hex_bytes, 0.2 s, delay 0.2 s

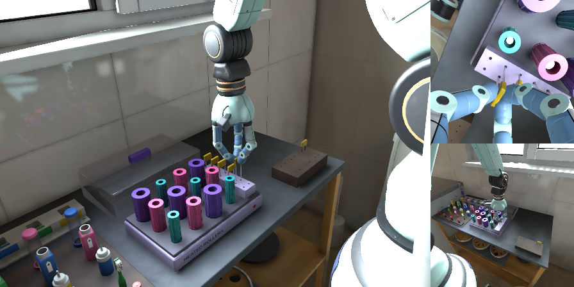R 30 381 669, 5 100 -5, -72 7 69, 2, tips 0 -13 147, 6 4 146, -6 4 145. Base. Camera 1272, -2 46 89, 100 5 0

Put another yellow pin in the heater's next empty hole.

80681183A7E480481DFFF80D80C8008147F88097EB7F1801800800800
